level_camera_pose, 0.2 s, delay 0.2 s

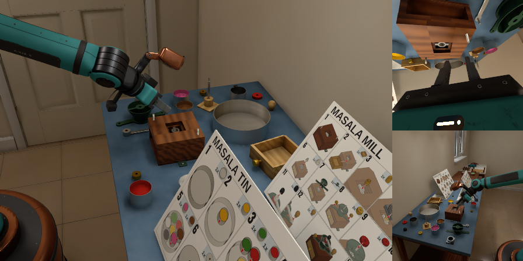R -94 605 968, 52 75 41, -62 0 79, 35. Camera 747, 0 58 81, 100 -1 0
R476651492552575541438500579035

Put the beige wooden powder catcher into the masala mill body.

R505652487556575536446500584035
